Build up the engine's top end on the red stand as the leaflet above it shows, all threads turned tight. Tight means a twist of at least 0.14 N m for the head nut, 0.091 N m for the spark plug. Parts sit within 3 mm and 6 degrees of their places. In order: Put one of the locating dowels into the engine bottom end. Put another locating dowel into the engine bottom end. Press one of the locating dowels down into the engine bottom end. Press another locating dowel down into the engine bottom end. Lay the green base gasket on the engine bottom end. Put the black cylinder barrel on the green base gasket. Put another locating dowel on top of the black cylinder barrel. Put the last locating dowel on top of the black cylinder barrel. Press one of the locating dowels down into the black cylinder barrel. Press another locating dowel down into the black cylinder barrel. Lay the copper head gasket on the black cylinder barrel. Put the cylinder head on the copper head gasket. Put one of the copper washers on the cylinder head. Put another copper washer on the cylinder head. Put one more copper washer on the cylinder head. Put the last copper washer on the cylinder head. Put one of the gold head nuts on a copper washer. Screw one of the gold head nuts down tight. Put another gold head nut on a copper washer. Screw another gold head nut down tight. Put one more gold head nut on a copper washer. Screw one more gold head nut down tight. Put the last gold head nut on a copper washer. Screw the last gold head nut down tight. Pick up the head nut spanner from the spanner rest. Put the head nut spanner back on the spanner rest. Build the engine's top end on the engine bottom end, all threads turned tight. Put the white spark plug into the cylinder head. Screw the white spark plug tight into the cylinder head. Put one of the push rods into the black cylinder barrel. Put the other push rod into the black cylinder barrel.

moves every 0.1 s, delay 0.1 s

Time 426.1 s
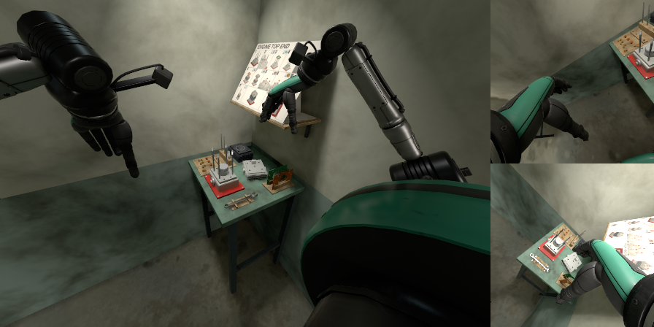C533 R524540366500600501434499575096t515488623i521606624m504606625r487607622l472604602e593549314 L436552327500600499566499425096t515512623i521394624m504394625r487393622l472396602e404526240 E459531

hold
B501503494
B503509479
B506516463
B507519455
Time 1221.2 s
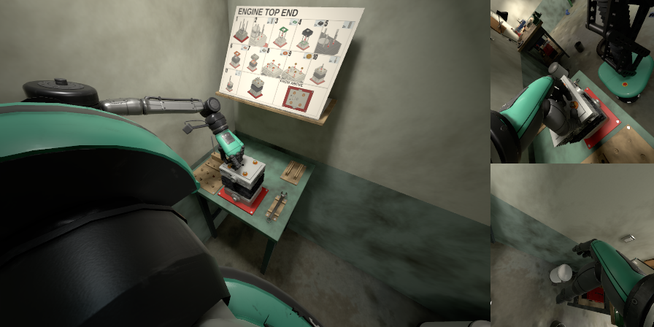C545 R644536223501600500568499573096t515488623i521606624m504606625r487607622l472604602e601550154 L484614358499600499425500566010t518471606i518436608m506457574r490458565l478461559e413538325 E543545

L499500499500478499500t500495500i501505500r500501501
hold
Li501505500
Li500505500
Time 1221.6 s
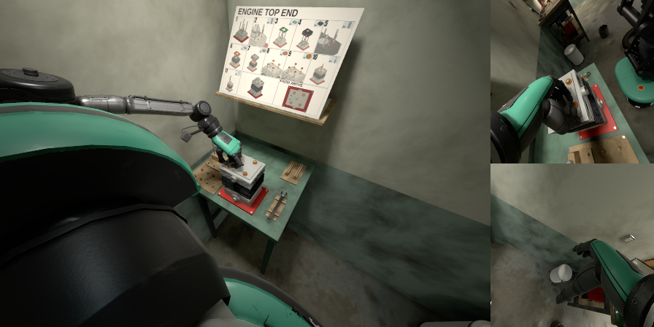C545 R644536223501600500568499573096t515488623i521606624m504606625r487607622l472604602e601550154 L484614357500600499410500544003t518467606i518440608m506457574r490460566l478461559e408533320 E543545

L500500500500500500500t500499500i500505500
Lt500502499i500501499
Lt500499498i501502497m500500498r500500499l501500499
Lt500496498i501505497m500500497r500500497l501500497
L500500501500505500500i501505497m500500497
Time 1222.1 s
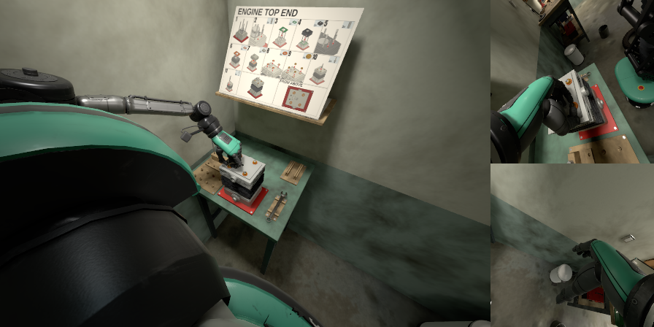C545 R644537223501600500568499573096t515488623i521606624m504606625r487607622l472604602e601550154 L484614357500600499410500544002t518467605i519442607m507457574r490460565l479461559e408533320 E543545

L500500500500514500500t500495498i501507497m500500497r500500497l501500497
L500501500500526500500m500500497r500500497
L500501500500538500500m500500497l500500498
L500501500500545500500m500500497r500500497l500500498
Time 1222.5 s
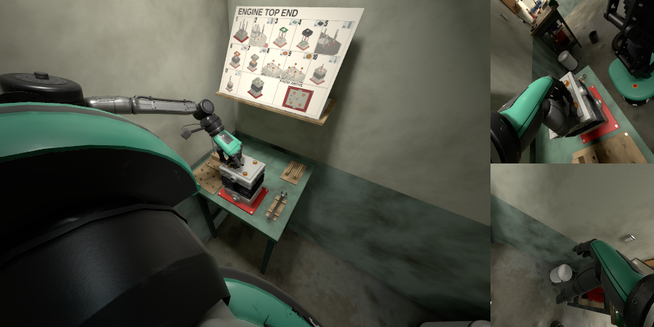C545 R644536223501600500568499573096t515488623i521606624m504606625r487607622l472604602e601550154 L484614357500600500420500560001t518466606i518442608m507457570r490460561l479461555e410536323 E543545

L500501500500548500500m500500497l500499498e529519520
L500501500500548500500m500500497r500499497l500499498
L500501500500548501500
L500501500500543501500m500499498l500499499
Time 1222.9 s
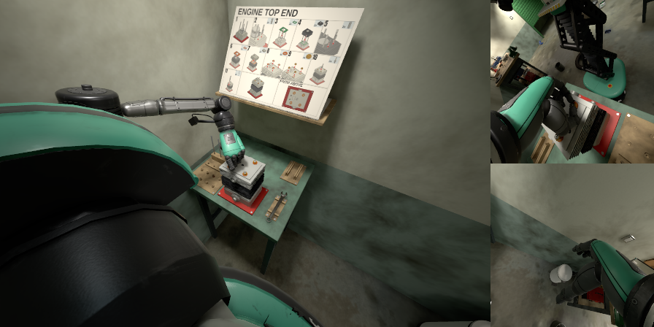C545 R644537223501600500568499573096t515488623i521606624m504606625r487607622l472604602e601550154 L483614357501600499473501596001t518466606i518442608m507457566r490459558l479460553e421543330 E543545

L500501500500535500500m500499498r499499499l500499499
L500501500500522500500
L500501500500510500500
Lm500499499r500499499l500499499
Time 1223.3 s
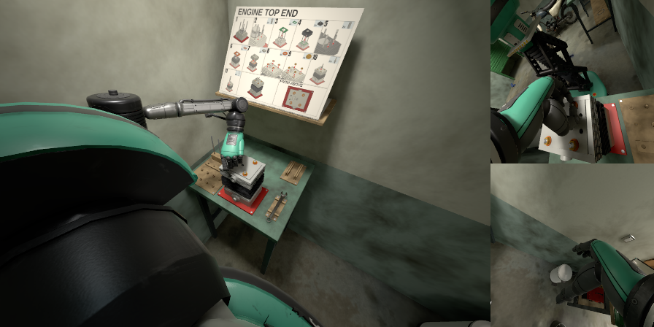C545 R644537223501600500568499573096t515488623i521606624m504606625r487607622l472604602e601550154 L483614357500600499522501598002t518466606i518442608m507456563r490458557l478459551e429547334 E543545

hold
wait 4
Lt500498499i501504499
Lt501500500i500501500
Lt500501500i500499500
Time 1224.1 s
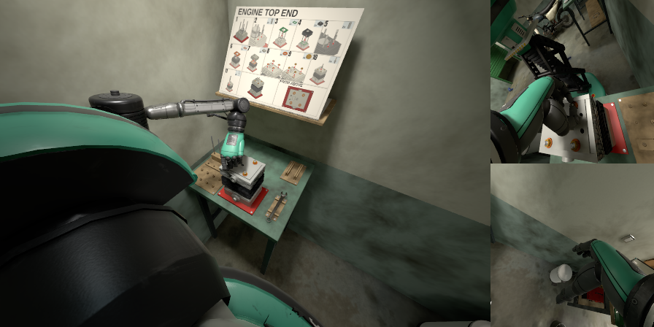C545 R644537223501600500568499573096t515488623i521606624m504606625r487607622l472604602e601550154 L483614357500600499524501597002t518466606i518442608m507455562r490457556l478458551e429547334 E543545

Lt500502500i500498500
Lt500503500i500497500
Lt500503500i500497500
Li499496500m500500501r500500501l500500501
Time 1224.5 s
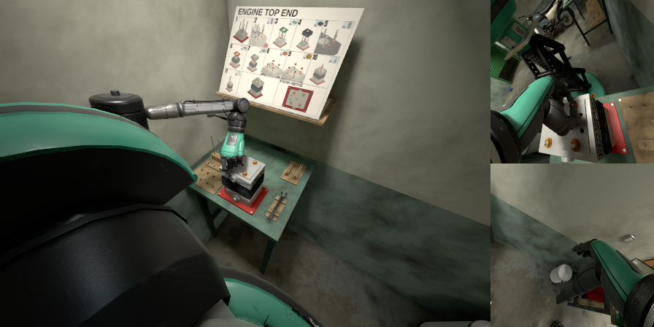C545 R644537223501600500568499573096t515488623i521606624m504606625r487607622l472604602e601550154 L483614357500600499524501597005t518468606i518440608m507455562r490457556l478458551e429547334 E543545

Lt499502501m500501505r500500503l500502504
L500499500m500502507r500501503l500501503
Li500499500m500502508r500502507l501501504
L500499500500495500500m500500506l500500503
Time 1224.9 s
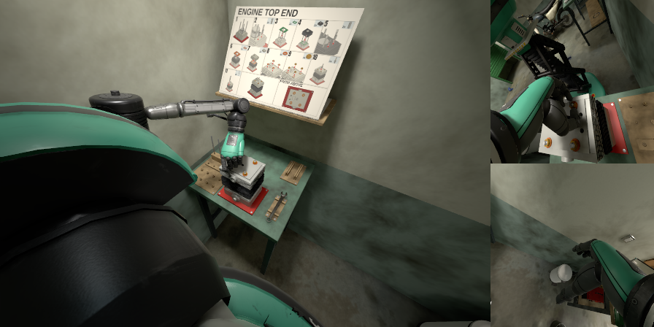C545 R644537223501600500568499573096t515488623i521606624m504606625r487607622l472604602e601550154 L483614357500600499524501597009t518471606i518436608m507456567r490458559l478459554e429547334 E543545

L500500500500485500500m500500504r500500504l500500503
L500500500500471500500r500500502
L499500501500458500500r500500502l501500502
L499499501500451500500m500500501
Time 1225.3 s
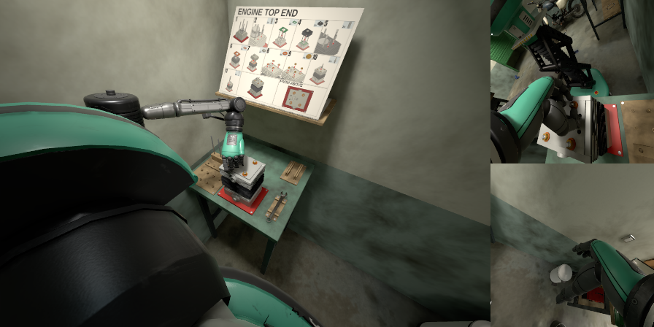C545 R644537223501600500568499573096t515488623i521606624m504606625r487607622l472604602e601550154 L483614357500600499503501600010t517471606i518435608m507457573r490459564l478459557e426546333 E543545

L499499501500448500500
L500499500500447499500l500501501
L500499500500447499500
L500500500500447499500
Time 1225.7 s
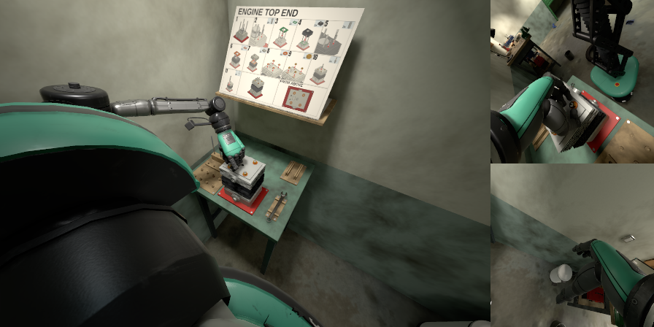C545 R644537223501600500568499573096t515488623i521606624m504606625r487607622l472604602e601550154 L484614357499600499437500578010t517471606i518435608m507457574r490460566l478460559e415540326 E543545

L499500500500447500500
L499499500500452500500e479478476
L499500503501462499500
L500502504500475499500t500495500i500505500
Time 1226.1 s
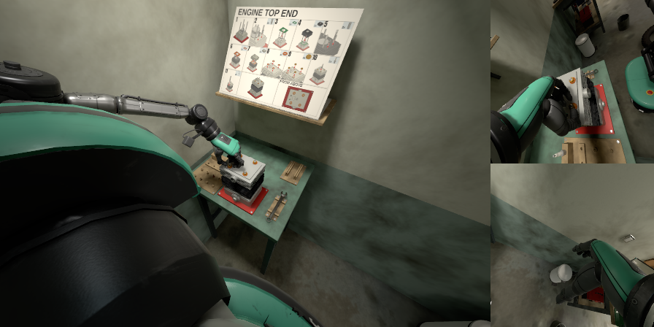C545 R644537223501600501568499573096t515488623i521606624m504606625r487607622l472604602e601550155 L484614357499600499401499517010t517471607i518435608m506457574r490460566l478461559e404529317 E543545

hold
L499502501500497500500i501505500
Lt500502500i501505500
Lt500502499i500501499
